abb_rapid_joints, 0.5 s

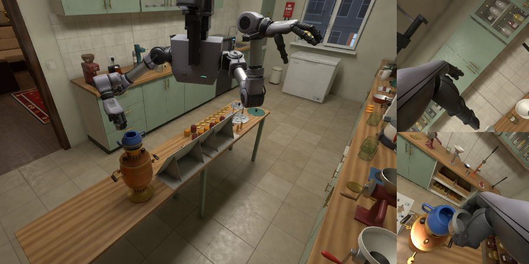R joints 11 52 128 74 -85 -14, 444 -322 522, 1 0 -100, 64 77 1, 46, tips 15 16 124, 23 78 125, 5 77 125, -12 42 56, -28 39 51. L joints 72 17 118 137 110 164, 511 433 955, 27 67 -69, -50 -51 -70, 96, tips 15 12 123, 26 -105 124, 5 -106 125, -16 -106 122, -40 -102 103. Torso joints 696. Base. Camera 1314 211 1117, -82 -12 -55, -16 99 4
T_ROB_R: MoveAbsJ [10.8,52.0,127.7,74.3,-85.0,-14.1], vmax, fine, tool0;
T_ROB_R: g_MoveTo 45.7;
T_ROB_R: Set_thumb [15.2,16.5,124.1];
T_ROB_R: Set_index [23.3,77.9,125.1];
T_ROB_R: Set_middle [5.0,76.5,125.4];
T_ROB_R: Set_ring [-11.7,42.0,55.8];
T_ROB_R: Set_little [-27.6,39.3,50.8];
T_ROB_L: MoveAbsJ [72.5,17.1,118.3,136.5,109.5,164.4], vmax, fine, tool0;
T_ROB_L: g_MoveTo 96.0;
T_ROB_L: Set_thumb [15.0,12.0,123.1];
T_ROB_L: Set_index [25.9,-105.4,124.4];
T_ROB_L: Set_middle [5.0,-106.2,125.3];
T_ROB_L: Set_ring [-16.1,-106.3,121.7];
T_ROB_L: Set_little [-39.7,-102.0,103.2];
Set_torso [696.1];
Set_base [0.0,0.0,0.0];

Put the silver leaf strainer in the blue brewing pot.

T_ROB_R: MoveAbsJ [14.0,33.7,129.9,62.9,-99.6,-16.5], vmax, fine, tool0;
T_ROB_R: g_MoveTo 30.9;
T_ROB_R: Set_thumb [16.1,26.7,123.3];
T_ROB_R: Set_index [22.4,71.6,124.4];
T_ROB_R: Set_middle [5.0,71.1,124.3];
T_ROB_R: Set_ring [-11.6,42.1,55.7];
T_ROB_R: Set_little [-27.3,39.4,50.8];
T_ROB_L: MoveAbsJ [72.5,17.1,118.3,136.6,109.6,164.4], vmax, fine, tool0;
Set_base [0.2,-0.1,0.0];
